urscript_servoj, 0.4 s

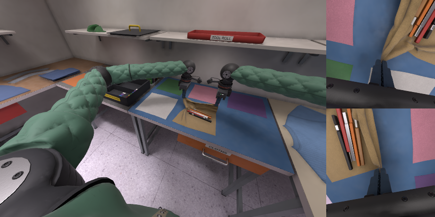R joints 94 33 -95 101 92 -86 -19, 775 -55 838, 0 0 -100, 100 -4 0, 3. L joints 85 41 -85 100 86 -92 -35, 803 168 819, 0 0 -100, -100 5 0, 2. Torso joints 505. Base. Camera 141 35 1272, 69 31 -66, 41 -91 0
servoj([1.6366, 0.5729, -1.6559, 1.7666, 1.6036, -1.5080, -0.3363]) # right
rq_move(249) # right
servoj([1.4844, 0.7211, -1.4884, 1.7418, 1.5051, -1.6050, -0.6023]) # left
rq_move(251) # left
set_torso([0.505])
set_base([0.000, 0.000, 0.0000])

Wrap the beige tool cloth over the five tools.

servoj([1.6112, 0.5553, -1.6632, 1.6786, 1.5832, -1.4908, -0.4049]) # right
rq_move(242) # right
servoj([1.4773, 0.6972, -1.4944, 1.6910, 1.4936, -1.5927, -0.6284]) # left
rq_move(255) # left
set_base([0.000, 0.000, -0.0001])
